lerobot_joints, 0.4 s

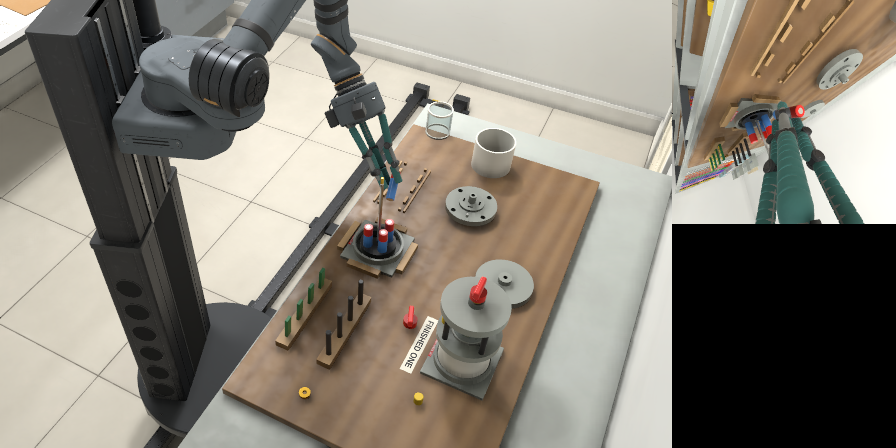R joints 38 -104 58 116 -75 51 -31, 449 55 105, 45 -47 -75, 62 78 -11, 22. Torso joints 905. Base. Camera 482 -1013 1070, -9 69 -72, 99 13 0
{"j1.pos": 38.2, "j2.pos": -104.1, "j3.pos": 57.7, "j4.pos": 116.5, "j5.pos": -75.5, "j6.pos": 50.7, "j7.pos": -31.1, "grip.pos": 17, "t1.pos": 904.8, "forward.pos": 0.0, "left.pos": 0.0, "turn_left.pos": 0.0}

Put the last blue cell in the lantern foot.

{"j1.pos": 43.4, "j2.pos": -105.5, "j3.pos": 58.2, "j4.pos": 110.2, "j5.pos": -66.7, "j6.pos": 55.4, "j7.pos": -13.0, "grip.pos": 15, "t1.pos": 904.5, "forward.pos": -0.1, "left.pos": -0.2, "turn_left.pos": 0.0}
